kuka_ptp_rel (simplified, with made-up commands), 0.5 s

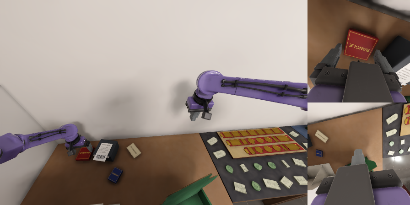R joints 146 42 43 108 -35 -85 68, 498 -211 371, 14 0 -99, 3 -100 0, 0. L joints 102 48 31 72 -45 -56 29, 533 446 50, 0 0 -100, 12 -99 0, 94. Torso joints 839. Base. Camera 136 -4 766, 78 -4 -63, -5 -100 0

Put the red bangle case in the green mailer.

L: PTP_REL {A1 -4.45, A2 -1.37, A3 2.10, A4 -2.70, A5 -0.38, A6 1.63, A7 -8.70}
